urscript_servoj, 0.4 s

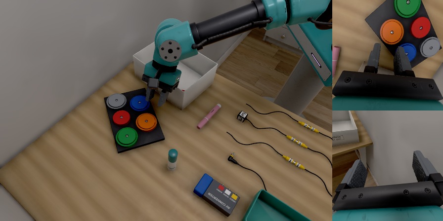R joints -22 20 132 34 -39 113, 555 -139 273, 90 14 -42, 33 -85 42, 94. L joints 8 59 51 135 -56 68, 830 353 107, 24 33 -91, 84 -55 2, 30. Camera 860 807 677, -8 -58 -81, -99 10 3
servoj([-0.3821, 0.3440, 2.3097, 0.5886, -0.6805, 1.9778]) # right
rq_move(0) # right
servoj([0.1422, 1.0220, 0.8975, 2.3572, -0.9737, 1.1861]) # left
rq_move(174) # left

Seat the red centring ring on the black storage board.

servoj([0.0722, 0.9531, 1.0208, 2.2348, -1.0637, 1.6275]) # left
